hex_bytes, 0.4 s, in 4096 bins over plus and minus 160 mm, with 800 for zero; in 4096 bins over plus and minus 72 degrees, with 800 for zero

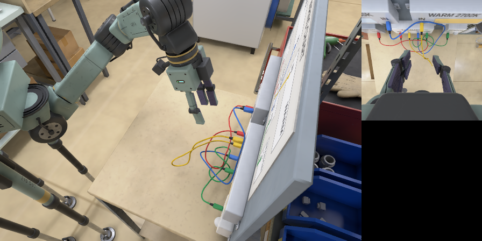R 37 430 348, 29 95 -13, -39 -1 -92, 52. Base. Camera 716, -4 81 59, 100 4 0

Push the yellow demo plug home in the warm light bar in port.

A53809ADE8007AC800D5F800800800
